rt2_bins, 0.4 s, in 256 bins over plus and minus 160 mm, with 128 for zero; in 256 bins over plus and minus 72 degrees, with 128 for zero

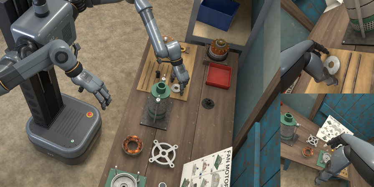R 478 -288 1184, 0 0 -100, 100 0 0, 96, tips 17 -13 122, 29 106 123, 6 107 125, -18 107 121. L 709 179 834, 0 1 -100, -86 52 0, 54, tips 17 1 124, 28 -95 126, 6 -44 74, -13 -41 66. Base. Camera 877 -877 2143, -20 56 -80, 91 41 5

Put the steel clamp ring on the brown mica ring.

0 128 128 128 128 128 128 0 128 128 128 128 128 128 128 128 128 128 128 128 128 128 122 128 128 128 126 127 130 127 128 127 127 128 128 130 128 128 130 128 128 128
